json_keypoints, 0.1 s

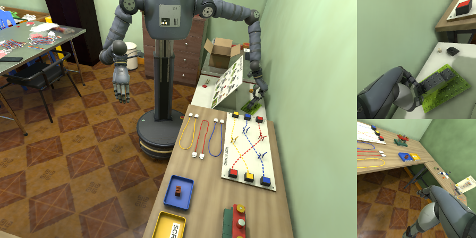R 497 -269 261, 0 0 -100, 100 0 0, 96, tips 15 -12 123, 21 106 124, 4 106 125, -13 107 122, -28 104 102. L 336 615 70, -4 -5 -100, -79 -61 6, 15, tips 14 -26 124, 15 -67 125, 6 -45 63, -10 -43 55, -22 -42 50. Base. Camera 1345 -195 845, -72 18 -67, 18 98 7
{"right": {"points": [496.9, -268.5, 380.8, 438.9, -268.6, 260.8, 554.9, -268.5, 260.8], "thumb": [15.0, -12.0, 123.1], "index": [21.1, 105.6, 124.2], "middle": [4.0, 106.3, 125.3], "ring": [-12.5, 106.7, 121.6], "little": [-28.1, 104.4, 102.2]}, "left": {"points": [340.8, 621.1, 190.1, 322.0, 604.7, 71.4, 349.6, 626.2, 69.3], "thumb": [14.1, -25.8, 123.9], "index": [14.7, -67.2, 124.8], "middle": [6.5, -44.6, 62.6], "ring": [-10.0, -43.1, 55.5], "little": [-21.7, -42.2, 50.4]}, "base": [0.0, 0.0, 0.000]}

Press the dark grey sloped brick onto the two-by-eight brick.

{"right": {"points": [496.9, -268.7, 380.8, 438.9, -268.7, 260.8, 554.9, -268.7, 260.7]}, "left": {"points": [340.8, 621.8, 188.3, 327.7, 609.7, 69.3, 343.6, 621.9, 68.0], "thumb": [15.1, -40.0, 120.7], "index": [16.8, -53.4, 121.0], "middle": [6.5, -44.6, 62.5], "ring": [-10.1, -43.3, 55.3], "little": [-21.2, -41.7, 51.2]}}
